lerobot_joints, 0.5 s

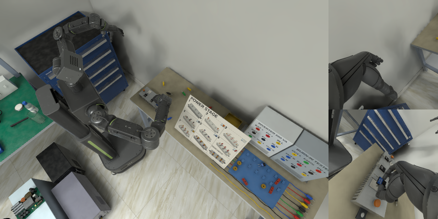R joints 97 63 -112 110 120 -50 -70, 443 -187 70, 12 2 -99, -15 99 0, 8, tips 15 24 90, 15 53 92, 5 37 54, -8 35 48, -18 34 44. L joints 147 78 -118 119 89 -81 40, 449 331 312, 0 0 -100, -100 0 0, 81, tips 13 10 103, 18 -89 104, 3 -90 105, -11 -90 102, -24 -88 86. Torso joints 678. Base. Camera 172 -795 1211, 22 42 -88, 82 -56 -7
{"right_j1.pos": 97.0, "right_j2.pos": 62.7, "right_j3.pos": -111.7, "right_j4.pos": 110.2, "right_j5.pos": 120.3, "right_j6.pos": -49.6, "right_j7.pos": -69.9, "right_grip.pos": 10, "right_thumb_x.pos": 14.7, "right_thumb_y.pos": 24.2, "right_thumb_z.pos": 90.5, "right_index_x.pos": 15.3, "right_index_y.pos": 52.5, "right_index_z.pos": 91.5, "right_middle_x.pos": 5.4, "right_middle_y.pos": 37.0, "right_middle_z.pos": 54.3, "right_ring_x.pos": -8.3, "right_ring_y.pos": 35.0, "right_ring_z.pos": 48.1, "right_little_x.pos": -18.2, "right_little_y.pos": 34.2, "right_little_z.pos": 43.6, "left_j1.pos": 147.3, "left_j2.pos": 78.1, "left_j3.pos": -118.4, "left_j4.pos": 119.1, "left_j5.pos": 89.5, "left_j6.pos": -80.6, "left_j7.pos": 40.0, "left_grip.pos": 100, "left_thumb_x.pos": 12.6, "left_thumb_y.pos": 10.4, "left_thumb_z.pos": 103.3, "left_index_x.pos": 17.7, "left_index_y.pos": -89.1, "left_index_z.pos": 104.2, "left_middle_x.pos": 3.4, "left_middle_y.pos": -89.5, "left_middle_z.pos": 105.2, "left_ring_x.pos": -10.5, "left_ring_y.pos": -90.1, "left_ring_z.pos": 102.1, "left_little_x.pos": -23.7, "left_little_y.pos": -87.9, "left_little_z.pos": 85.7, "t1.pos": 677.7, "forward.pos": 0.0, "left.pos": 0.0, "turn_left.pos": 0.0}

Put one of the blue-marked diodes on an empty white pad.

{"right_j1.pos": 94.5, "right_j2.pos": 61.2, "right_j3.pos": -111.5, "right_j4.pos": 108.5, "right_j5.pos": 120.4, "right_j6.pos": -48.8, "right_j7.pos": -72.7, "right_grip.pos": 0, "right_thumb_x.pos": 15.0, "right_thumb_y.pos": 27.5, "right_thumb_z.pos": 89.0, "right_index_x.pos": 15.8, "right_index_y.pos": 48.8, "right_index_z.pos": 90.0, "right_middle_x.pos": 5.4, "right_middle_y.pos": 37.1, "right_middle_z.pos": 54.3, "right_ring_x.pos": -8.3, "right_ring_y.pos": 35.1, "right_ring_z.pos": 47.9, "right_little_x.pos": -18.0, "right_little_y.pos": 34.2, "right_little_z.pos": 43.6, "left_j1.pos": 147.4, "left_j2.pos": 78.1, "left_j3.pos": -118.4, "left_j4.pos": 119.0, "left_j5.pos": 89.5, "left_j6.pos": -80.6, "left_j7.pos": 40.0, "left_grip.pos": 100, "left_thumb_x.pos": 12.6, "left_thumb_y.pos": 10.4, "left_thumb_z.pos": 103.3, "left_index_x.pos": 17.7, "left_index_y.pos": -89.1, "left_index_z.pos": 104.2, "left_middle_x.pos": 3.4, "left_middle_y.pos": -89.5, "left_middle_z.pos": 105.2, "left_ring_x.pos": -10.5, "left_ring_y.pos": -90.1, "left_ring_z.pos": 102.1, "left_little_x.pos": -23.7, "left_little_y.pos": -87.9, "left_little_z.pos": 85.7, "t1.pos": 677.6, "forward.pos": 0.0, "left.pos": -0.1, "turn_left.pos": 0.0}
